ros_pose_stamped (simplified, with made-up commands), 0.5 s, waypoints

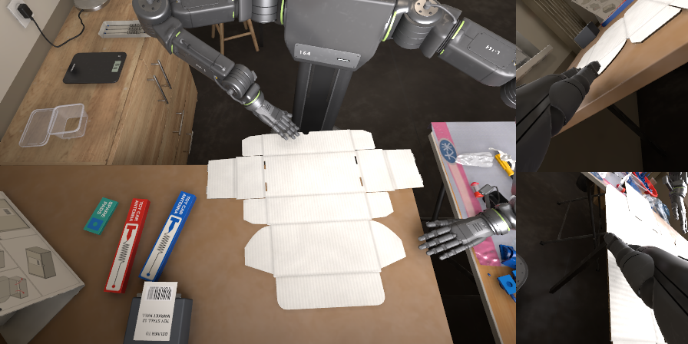R 317 -112 840, 0 0 -100, 9 100 0, 24, tips 47 87 62, 22 119 83, 3 129 86, -15 122 81, -33 104 71. L 531 412 813, 20 -28 -94, -54 77 -34, 24, tips 46 -87 63, 22 -120 81, 3 -126 89, -15 -122 81, -34 -104 70. Base. Camera 833 26 1560, -43 -16 -89, -30 95 -3
right_pose: {position: {x: 0.3174, y: -0.1116, z: 0.8403}, orientation: {x: -0.043, y: -0.999, z: 0.001, w: 0.001}}
right_gripper: {position: 0.0239}
right_thumb: {thumb_x: 0.0465, thumb_y: 0.0875, thumb_z: 0.0623}
right_index: {index_x: 0.0224, index_y: 0.1190, index_z: 0.0834}
right_middle: {middle_x: 0.0032, middle_y: 0.1290, middle_z: 0.0860}
right_ring: {ring_x: -0.0147, ring_y: 0.1215, ring_z: 0.0815}
right_little: {little_x: -0.0334, little_y: 0.1040, little_z: 0.0709}
left_pose: {position: {x: 0.5313, y: 0.4116, z: 0.8133}, orientation: {x: -0.299, y: 0.938, z: -0.167, w: 0.052}}
left_gripper: {position: 0.0238}
left_thumb: {thumb_x: 0.0465, thumb_y: -0.0869, thumb_z: 0.0629}
left_index: {index_x: 0.0221, index_y: -0.1204, index_z: 0.0812}
left_middle: {middle_x: 0.0034, middle_y: -0.1264, middle_z: 0.0889}
left_ring: {ring_x: -0.0148, ring_y: -0.1225, ring_z: 0.0813}
left_little: {little_x: -0.0336, little_y: -0.1043, little_z: 0.0704}
base: {forward: 0.0000, left: 0.0000, turn_left: 0.000}

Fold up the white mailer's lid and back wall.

right_pose: {position: {x: 0.3139, y: -0.1160, z: 0.8086}, orientation: {x: -0.043, y: -0.999, z: 0.001, w: 0.001}}
right_gripper: {position: 0.0234}
right_thumb: {thumb_x: 0.0463, thumb_y: 0.0876, thumb_z: 0.0623}
right_index: {index_x: 0.0226, index_y: 0.1211, index_z: 0.0803}
right_middle: {middle_x: 0.0042, middle_y: 0.1275, middle_z: 0.0874}
right_ring: {ring_x: -0.0148, ring_y: 0.1221, ring_z: 0.0808}
right_little: {little_x: -0.0335, little_y: 0.1048, little_z: 0.0704}
left_pose: {position: {x: 0.5317, y: 0.3991, z: 0.7949}, orientation: {x: -0.299, y: 0.938, z: -0.166, w: 0.051}}
left_gripper: {position: 0.0249}
left_thumb: {thumb_x: 0.0466, thumb_y: -0.0867, thumb_z: 0.0632}
left_index: {index_x: 0.0220, index_y: -0.1207, index_z: 0.0810}
left_middle: {middle_x: 0.0034, middle_y: -0.1293, middle_z: 0.0860}
left_ring: {ring_x: -0.0148, ring_y: -0.1237, ring_z: 0.0803}
left_little: {little_x: -0.0336, little_y: -0.1041, little_z: 0.0710}
base: {forward: 0.0000, left: 0.0001, turn_left: 0.000}
